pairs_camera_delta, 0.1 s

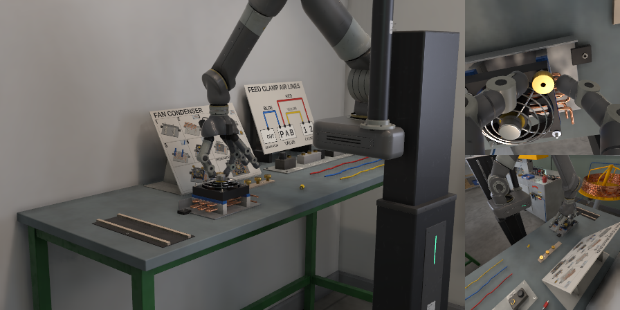R -40 48 1738, 0 98 18, 83 -11 55, 29, tips 0 -27 175, 30 121 161, 0 25 178, -30 121 161. Base. Camera 466, 0 -98 -18

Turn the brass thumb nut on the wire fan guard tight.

position x=+0 y=+1 z=+1 rotation rx=+0.0 ry=+0.2 rz=+0.1 grip=+1 thumb thumb_x=+0 thumb_y=+0 thumb_z=+0 index index_x=+0 index_y=+4 index_z=-3 middle middle_x=+0 middle_y=+0 middle_z=+0 ring ring_x=+0 ring_y=+4 ring_z=-3 | base forward=+0 left=+0 turn_left=+0.0
